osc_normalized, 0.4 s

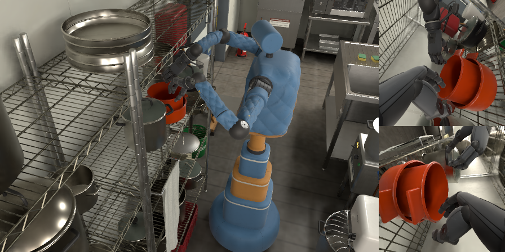R 541 201 1407, 66 -13 -74, 19 98 -1, 42, tips 17 17 124, 26 76 125, 6 76 125, -15 75 121. L 441 386 1421, 47 11 -88, -63 74 -24, 43, tips 17 -16 124, 26 -76 125, 6 -75 125, -13 -40 67. Camera -69 1729 2314, 24 -76 -61, -95 -31 1

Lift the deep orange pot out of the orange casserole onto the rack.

[0.107, 0.067, -0.016, 0.059, 0.084, 0.584, 0.30, 0.000, 0.016, -0.003, -0.003, -0.014, 0.000, 0.000, -0.008, 0.000, 0.000, 0.000, 0.000, 0.140, -0.068, -0.094, 0.112, -0.074, -0.149, 0.23, 0.000, -0.020, -0.003, -0.002, 0.009, -0.003, 0.000, 0.010, -0.003, 0.000, 0.000, -0.006]
